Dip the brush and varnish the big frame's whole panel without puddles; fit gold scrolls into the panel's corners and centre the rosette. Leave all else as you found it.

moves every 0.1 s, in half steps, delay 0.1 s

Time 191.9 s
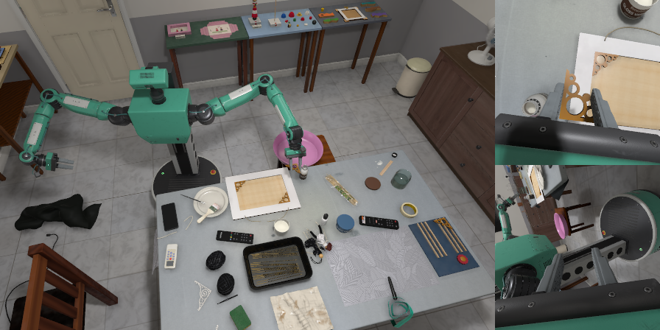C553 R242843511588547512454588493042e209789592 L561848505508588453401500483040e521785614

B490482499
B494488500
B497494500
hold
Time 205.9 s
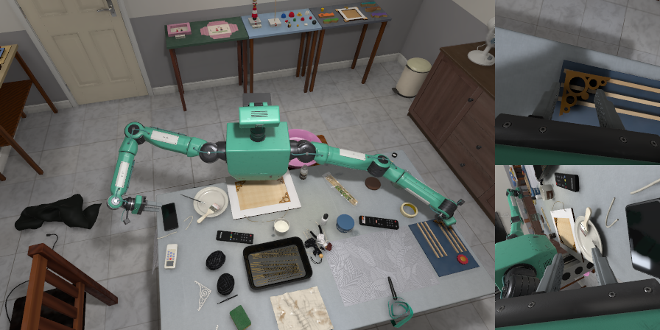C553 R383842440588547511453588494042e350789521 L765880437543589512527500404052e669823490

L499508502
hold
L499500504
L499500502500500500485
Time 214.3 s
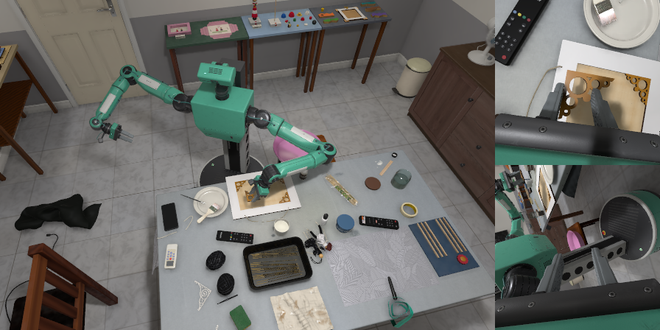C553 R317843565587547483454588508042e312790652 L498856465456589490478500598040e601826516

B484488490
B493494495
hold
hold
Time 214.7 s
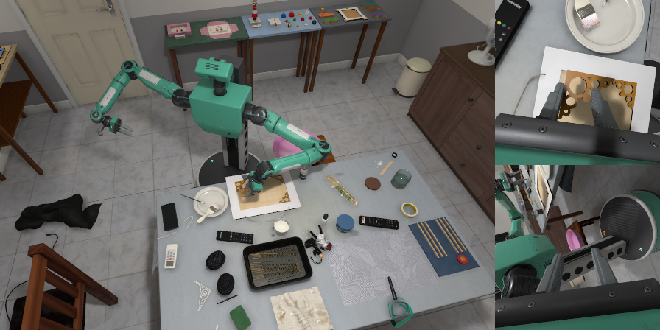C553 R315843572586547481454588509042e311790660 L494856469455589491480499598040e598826518

hold
hold
hold
Le499492497
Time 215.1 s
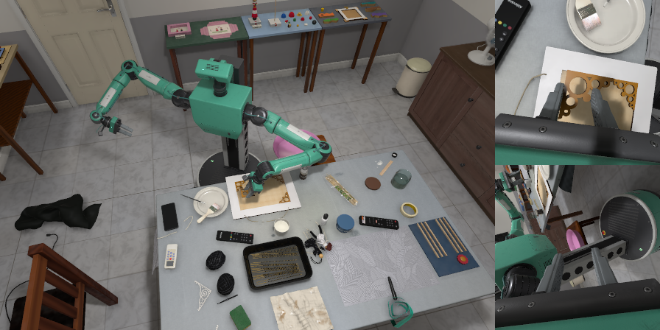C553 R315843572586547482454588509042e311789660 L494856469455589491480499598040e598825518

Le503478499
Le504470499
Le503472499
Le503472499
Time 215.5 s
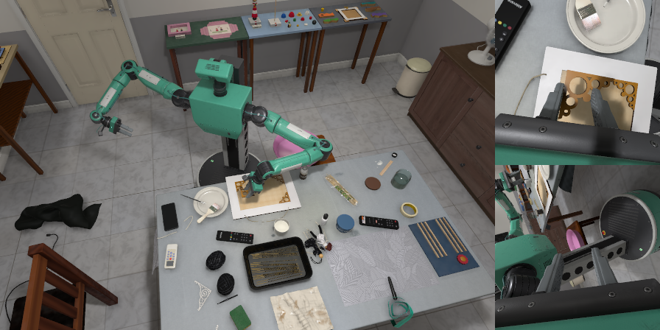C553 R315843572586547482454588509042e311789660 L494856469455589491480499598040e599820518

R502498501 Le501474498
Le501476498
hold
Le501478498
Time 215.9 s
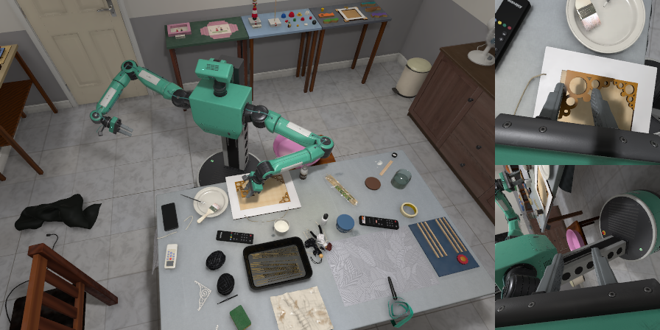C553 R315843572586547482454588509042e311790660 L494856469455589491480499598040e600816518

hold
Le501478498
Le499480497
Le501480498
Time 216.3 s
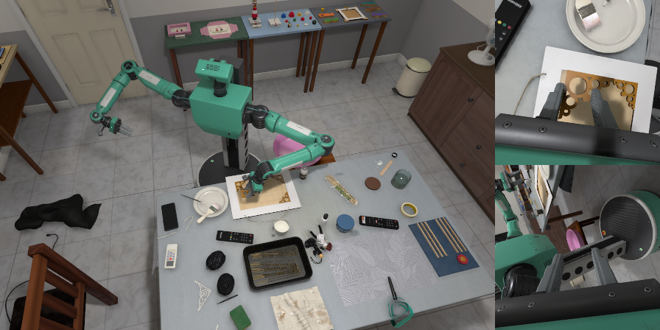C553 R315843572586547482454588509042e311790660 L494856469455589491480499598040e600811519

hold
hold
hold
L500510500
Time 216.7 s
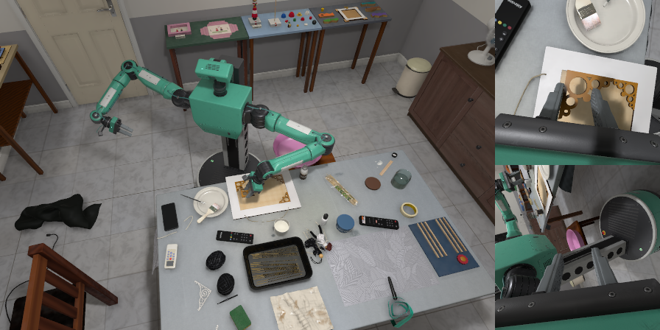C553 R315843572586547482454588510042e311789660 L494856469455589491480499598040e600810519

L499526502
L497546503
L497560503
L495570502500498500500
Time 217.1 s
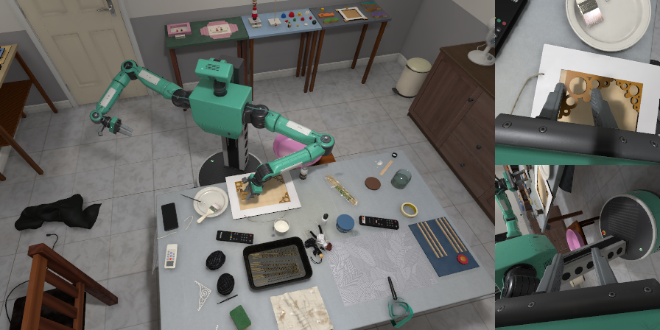C553 R315843572586547482454588509042e311789660 L493865469455589492480499598040e600812518

L495572502e493512489
L494570504e490508486
L497566503
L497552503
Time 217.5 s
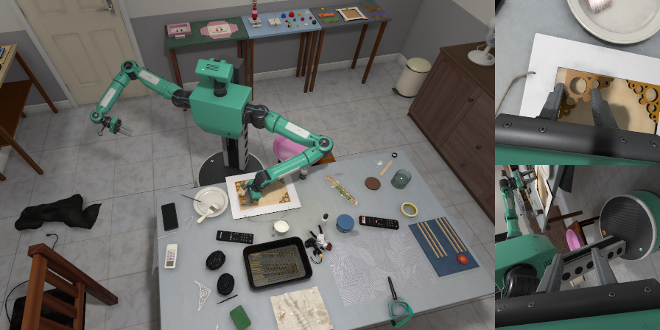C553 R315843572586547482454588509042e311790660 L492880469455589491479499598040e598814516

L499536502500498500500
L500520500
L502512501
L502506501
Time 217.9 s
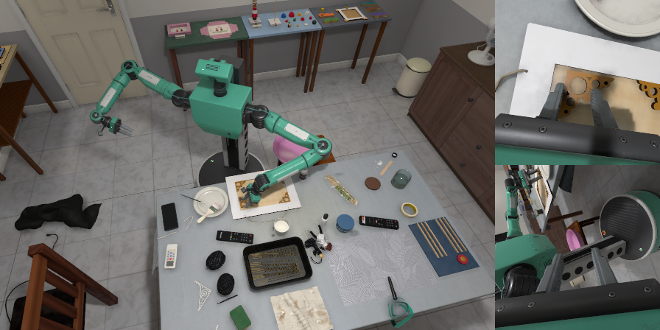C553 R315843572586547482454588509042e311790660 L492885469455589490478499598040e597815515

hold
hold
L502502501
L500498500
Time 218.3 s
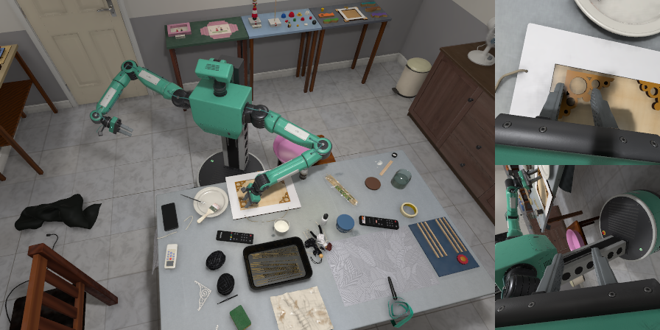C553 R315843572586547482454588509042e311790660 L492885469455589490478500598040e597815515

L496498499
L492498499500500500506
hold
L499498502498500499500
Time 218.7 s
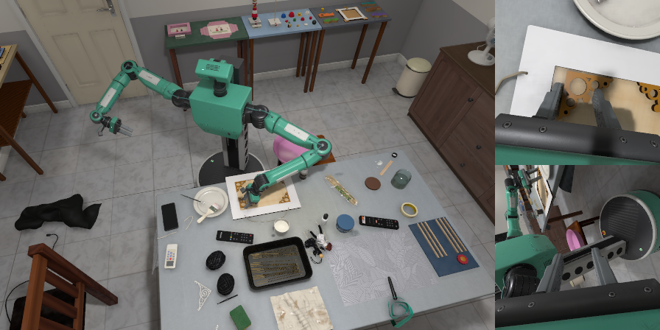C553 R315843572586547482454588509042e311790660 L490885469456589490478500598046e596816514

L509494503490502492500
L516492503484502484500
L516492503487502477500
L510496501493500470500
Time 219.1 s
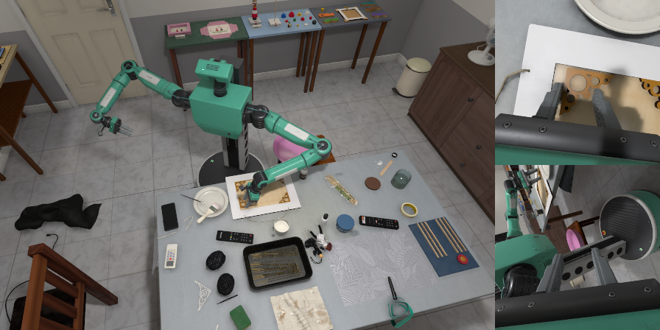C553 R315843572586547482454588509042e311790660 L493884469465592484480509597046e596815513

L504500499501498466500
L503502499503496465500
L504502501505496468500
L504500501506496470500
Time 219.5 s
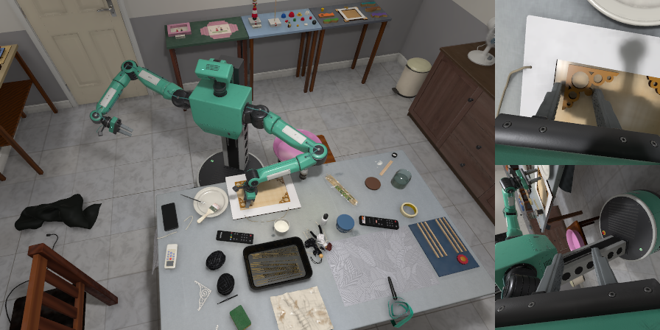C553 R315843572586547482454588510042e311790660 L493884469488598485480512597046e588816503

L501500492505498479500
L499500483503498486500
L499500478501498490500
L499500478501498490500
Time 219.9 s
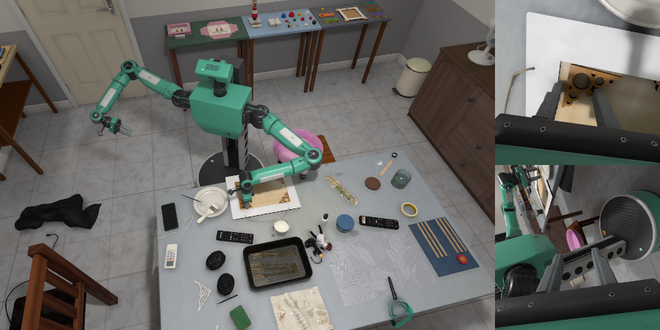C553 R315843572586547482454588509042e311790660 L493884466500599488480512597046e582816497

L498500482
L497498490
L502496501
L506496508
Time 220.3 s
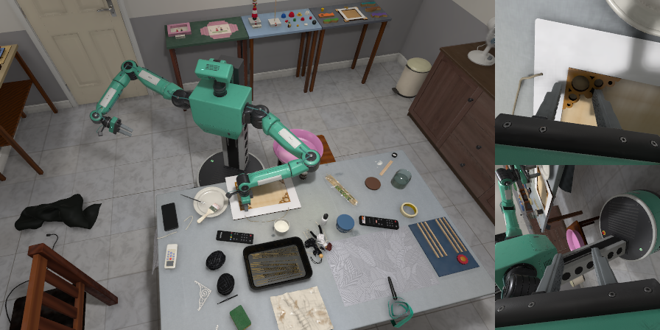C553 R315843572586547482454588509042e311790660 L493884464503599488480512597046e579816495

L506496506
L505498504
hold
hold
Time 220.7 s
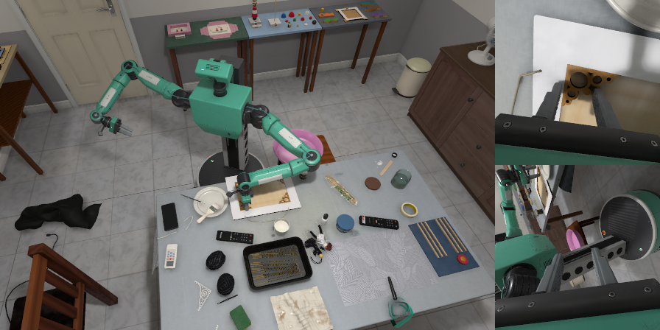C553 R315843572586547482454588509042e311790660 L493884465503599488480512597046e580816496

L502486501
L502468501500498500522e503480499
Re499498497 L512438496498488506500
L525414489497478509500
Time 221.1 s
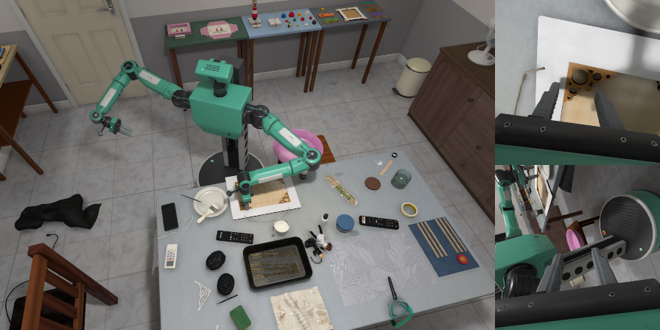C553 R315843572586547482454588509042e311790660 L494878464502599488477512596068e581812496

L535398484497470514500
L539402484497466514500
L554416478494464513500
L569440471490464509500
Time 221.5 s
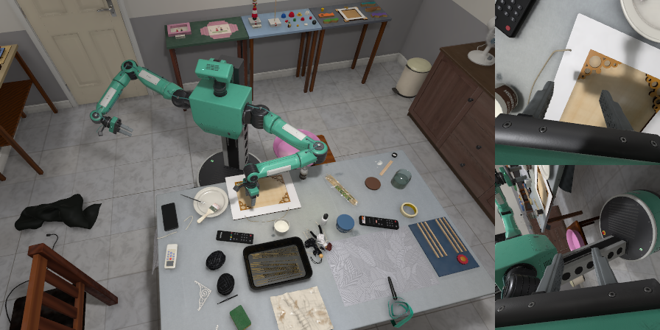C553 R315843572586547482454588509042e311789660 L502858461496599484454512588068e590807505

L589466463487466508500
L603488459485466506500
L610498457485466506500
L610498457484466505500
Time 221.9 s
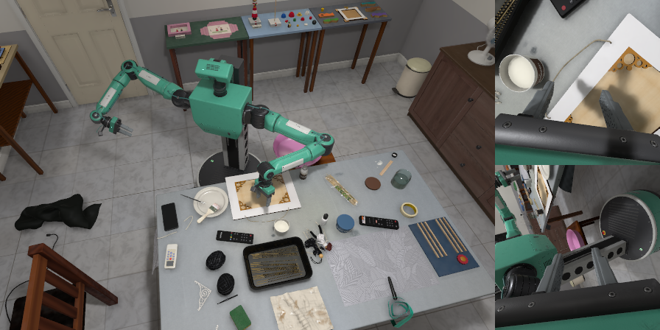C553 R315843572586547482454588509042e311789659 L522854452496596474433517572068e600808519

L610498455484466505500
L610496457484466505500
L610498457484466505500
L610496457484466505500
